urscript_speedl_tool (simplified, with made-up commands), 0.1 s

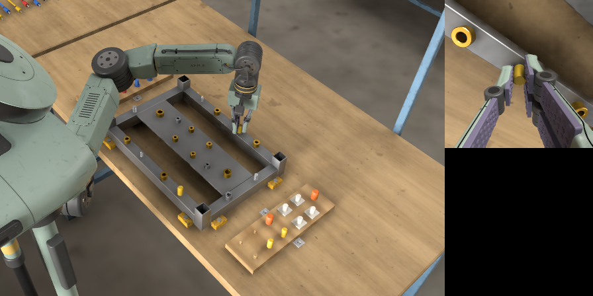R 123 1080 1096, 0 100 1, -98 0 22, 12. Base. Camera 1146, 5 73 68, 100 -6 0

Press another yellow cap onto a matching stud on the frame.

speedl(in_tool([0.000, 0.001, -0.030, 0.06, 0.03, 0.00]), a=5)
rq_move(204)
set_base([0.000, 0.000, 0.00])
